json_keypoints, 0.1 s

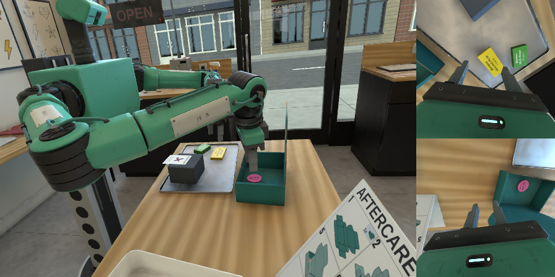R 670 -216 204, 0 17 -98, -32 93 16, 31. L 475 161 128, -9 2 -100, -68 73 8, 74. Base. Camera 738 -801 525, -27 88 -38, 96 25 -11
{"right": {"points": [669.1, -237.3, 321.7, 677.7, -240.0, 199.4, 661.4, -192.8, 207.7]}, "left": {"points": [485.6, 157.7, 247.7, 442.7, 194.8, 132.0, 506.7, 126.5, 124.5]}, "base": [0.0, 0.0, 0.000]}

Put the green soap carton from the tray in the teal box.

{"right": {"points": [668.8, -236.8, 321.9, 677.4, -239.5, 199.6, 661.1, -192.3, 207.9]}, "left": {"points": [437.8, 208.5, 244.4, 381.4, 237.2, 131.3, 462.5, 183.6, 119.6]}, "base": [0.1, 0.1, 0.000]}
